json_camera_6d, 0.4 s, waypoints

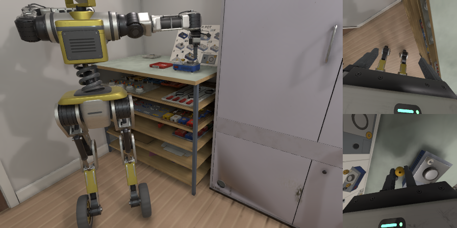R 162 -394 1417, 1 91 41, 1 41 -91, 24. L -479 -411 1316, 3 91 41, 97 -13 22, 110. Base. Camera 1156, -3 -91 -41
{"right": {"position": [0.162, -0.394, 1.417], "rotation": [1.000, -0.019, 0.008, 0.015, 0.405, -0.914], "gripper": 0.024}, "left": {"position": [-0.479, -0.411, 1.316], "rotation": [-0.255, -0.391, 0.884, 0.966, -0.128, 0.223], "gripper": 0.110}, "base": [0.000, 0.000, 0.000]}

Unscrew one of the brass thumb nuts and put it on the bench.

{"right": {"position": [0.162, -0.350, 1.453], "rotation": [0.825, 0.218, -0.521, -0.564, 0.348, -0.749], "gripper": 0.000}, "left": {"position": [-0.479, -0.411, 1.316], "rotation": [-0.256, -0.391, 0.884, 0.966, -0.128, 0.223], "gripper": 0.110}, "base": [0.000, 0.000, 0.000]}
